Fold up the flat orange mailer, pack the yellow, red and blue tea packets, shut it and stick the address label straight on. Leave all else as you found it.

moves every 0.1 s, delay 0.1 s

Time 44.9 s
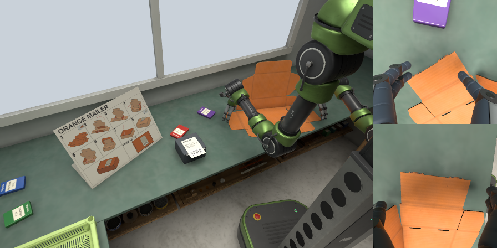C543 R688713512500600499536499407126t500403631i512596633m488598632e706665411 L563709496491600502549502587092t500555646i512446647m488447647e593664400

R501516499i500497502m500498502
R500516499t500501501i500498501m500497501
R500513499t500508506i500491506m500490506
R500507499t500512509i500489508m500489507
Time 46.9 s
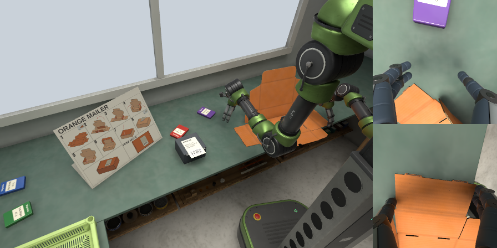C543 R696718500500600500554500416126t500416640i512582642m488581642e706664399 L563709496492600502549502587092t500555646i512446647m488447647e593664400

R512501479499491500500m500499501
R508501486
hold
hold
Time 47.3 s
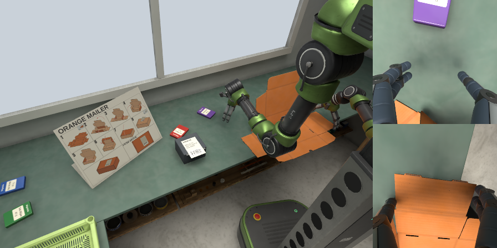C543 R699718494500600500561500421126t500416640i512582642m488580643e705664394 L563709496492600503549502587092t500555646i512446647m488447647e593664400

Rt500505503m500499500
hold
R501501497500499500500
R501501497500498499500
R502502496500496499500
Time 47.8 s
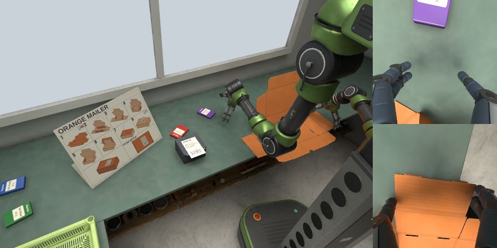C543 R699718494500600500561500421126t500416640i512582642m488579643e705663394 L563709496492600503549502587092t500555646i512446647m488447647e593664400

hold
R501502497499498500500
hold
hold
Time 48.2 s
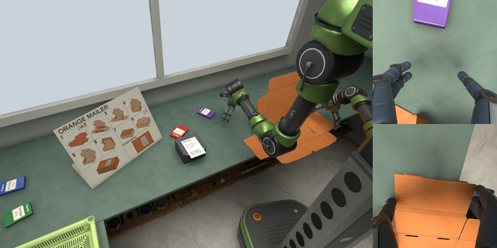C543 R700718494500600500563500423126t500416640i512582642m488579643e705663394 L563709496492600503549502587092t500555646i512446647m488447647e593664400

R500490497t500504502i500498501
R500480497t500501500i500499500
R500480498t500498499i500501499m500501499
Rt500491494i500509494m500508495
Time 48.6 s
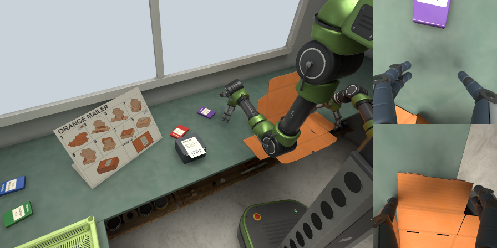C543 R700714493501600499563499423126t500418641i512581642m488579643e705663394 L563709496491600502549502587092t500555646i512446647m488447647e593664400

R500494499m500509494
Rt500494496m500508495
hold
hold
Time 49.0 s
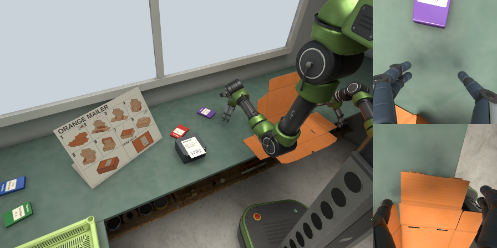C543 R700712493501600499564499423126t500410636i512589637m488588637e705663394 L563709496491600502549502587092t500555646i512446647m488447647e593664400

Rt500501500m500501500
Rt500505503i500496503m500497503
Rt500510507i500490507m500491507
Rt500513509i500486509m500487509
Rt500511507i500488507m500488507
hold
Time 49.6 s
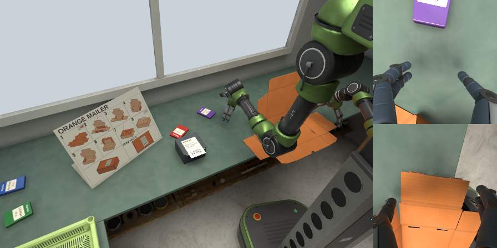C543 R700712493501600499564499423126t500418641i512582642m488582642e705663394 L563709496491600502549502587092t500555646i512446647m488447647e593664400

hold
hold
hold
R486489492t500509500i500490500m500491500
R471478484t500513500i500487500m500487500
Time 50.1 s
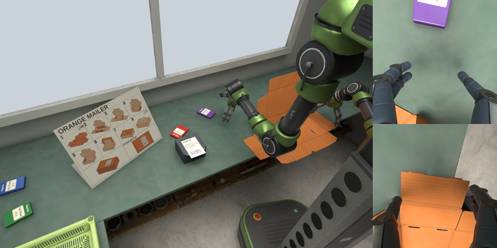C543 R700712493501600499564499423126t500424645i512575646m488575646e705663394 L563709496491600502549502587092t500555646i512446647m488447647e593664400

R456476476t500512500i500488500m500488500
R448480472t500506500i500499500m500498500
R444485469t500509501i500492501m500493501
R446487470t500503500i500496500m500496500
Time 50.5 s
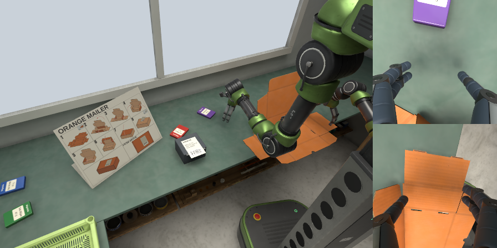C543 R688706487501600499564499423107t500438646i512562646m488562647e708663389 L563709496491600502549502587092t500555646i512446647m488447647e593664400

R462491478t500508501i500493501m500493501
R479495488t500521500i500484501m500484501
Rt500503500i500497500m500497500
Rt500493499i500504499m500504499
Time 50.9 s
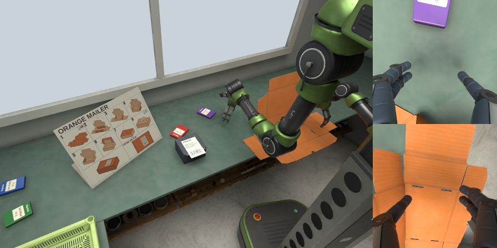C543 R674702479501600499564499423088t500448647i512553648m488554648e714662387 L563709496491600502549502587092t500555646i512446647m488447647e593664400

hold
hold
B498498502
B490492508
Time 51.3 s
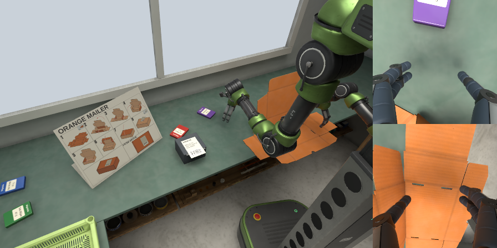C543 R673702479501600499564499423097t500442646i512557647m488557647e715662387 L563709496491600502549502587092t500555646i512446647m488447647e593664400

B480484517
B470476526
B463469533
B457463539
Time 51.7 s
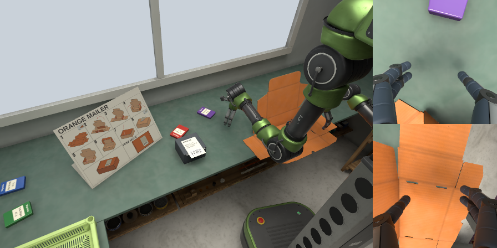C543 R675702474501600499567498426098t500442646i512557647m488557647e722661382 L564709485492600502545502589092t500555646i512446647m488447647e600664390

B454460542
B453460543
B454461541
B457464538
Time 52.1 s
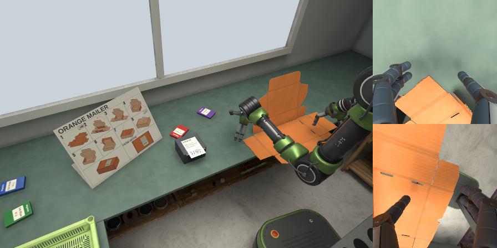C543 R685702459501600499576499435098t500442646i512557647m488557647e741662375 L573709456491600501534502594092t500555646i512446647m488447647e619664368

B463469533
B471476527
B480483518
B490492509
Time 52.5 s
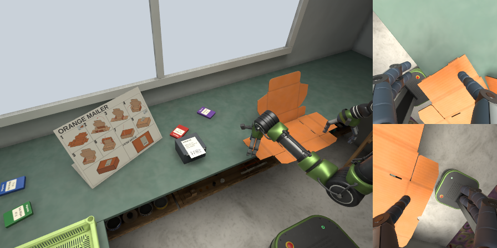C543 R693702447501600500582499443098t500442646i512557647m488557647e757662370 L583708434491600500524502597092t500555646i512446647m488447647e637664350

hold
hold
hold
hold
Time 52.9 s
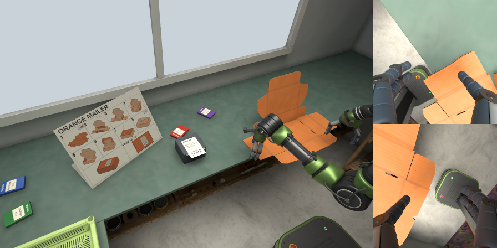C543 R694702446501600499583499444098t500442646i512557647m488557647e760662369 L583709431491600500523502597092t500555646i512446647m488447647e639664348

hold
hold
hold
hold
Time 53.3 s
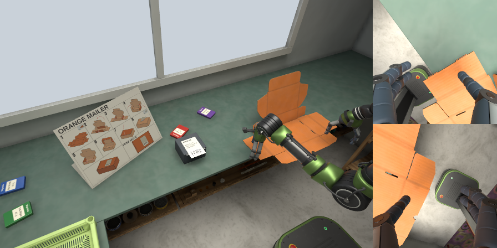C543 R694702446501600499583499444098t500442646i512557647m488557647e760662369 L584709431491600500523502597092t500555646i512446647m488447647e639664348

hold
hold
hold
hold
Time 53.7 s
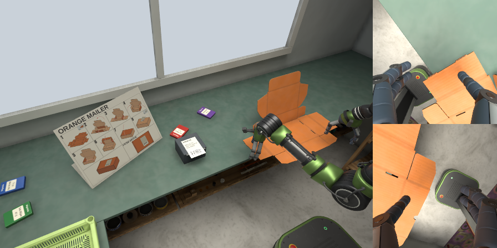C543 R694702446501600499583499444098t500442646i512557647m488557647e760662369 L583709431491600500523502597092t500555646i512446647m488447647e639664348

R499509491508494503500 L520500514503510504500t500499500i500502500m500501500
R498519483515488506500 L539501528506520508500t500496500i500503500m500502500
R498527475521483508500 L555501539508528512500t500487500i500510500m500509500
R499528472523481510500 L561500542509531513500t500496500i500503500m500503500
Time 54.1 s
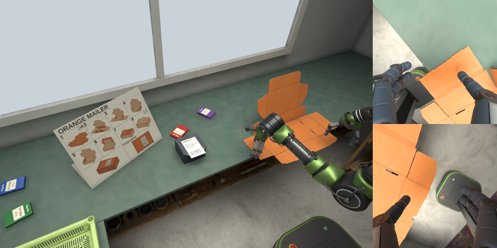C543 R693705444498600506586504449098t500442646i512557647m488557647e764660366 L588709435488599503531501595090t500554646i512447647m488447647e641664347

R499528471524480510500 L562500544509531513500t500502500i500499500m500500499
R499528472524481510500 L561501543509531512500i500497500m500497500
R498526476522483509500 L554501539508528511500
R499524479519486509500 L548501534507525510500m500499500
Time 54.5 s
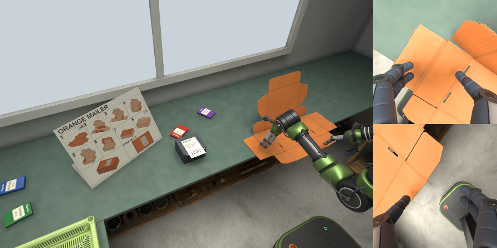C543 R692714436484594529593524473098t500442646i512557647m488557647e779653356 L607709449476595518562500579084t500551646i512450647m488450647e643664346

R499522483517487508500 L542501531507522508500
R500520487515489506500 L537502527506520507500
R499519492513490505500 L532503523505518506500
R498518496512491504500 L529505521505516506500
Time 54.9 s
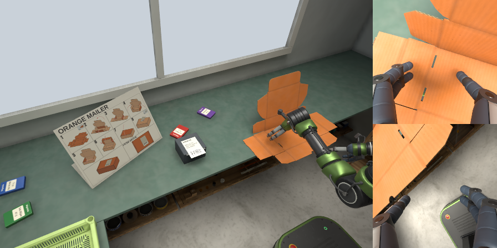C543 R691722430470585544593536494098t500442646i512557647m488557647e787648355 L622710461473591532580503560086t500552646i512450647m488449647e644664349

R497517498512491504500 L527505519505515506500
R494511506510493504500 L522508515504512505500
R490506516 L513512509
R487500524 L506517503
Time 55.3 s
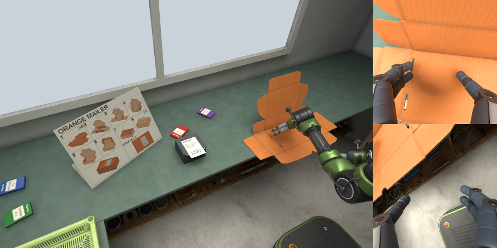C543 R690727430462577550591540508098t500442646i512557647m488557647e785649354 L631712468473587541589506545086t500552646i512450647m488449647e644664352

R487498527 L501519501
R490492521500500497500 L500516499
R495487513499499493500
R497479508498499489500 L499515498
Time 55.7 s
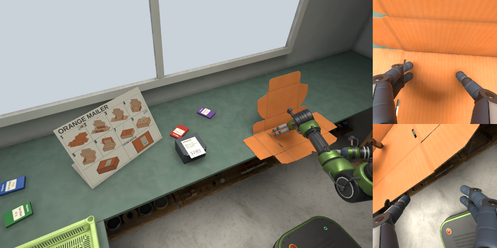C543 R686727437460576552591541511098t500442646i512557647m488557647e777653354 L633714469474586544590505543085t500551645i512450647m488449646e644664352

R498474507497499486500
R500469511497500483500 Lt500502500
R502465516497500480500t500497499 Lt500503500m500501501
R505463525500499480500t500496499
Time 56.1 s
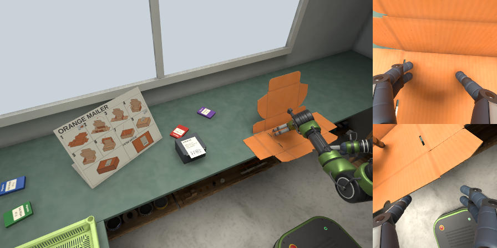C543 R686720438470582549595527513096t500444646i512557647m488557647e777653356 L633715469474586545590505543084t500550645i512450647m488448646e644664352

R507464533504497482500t500495499 L499515497497500500500t500503501
R507468541507493487500 Lt500503501m500501502
R506473546509488492500
R504480550508485494500
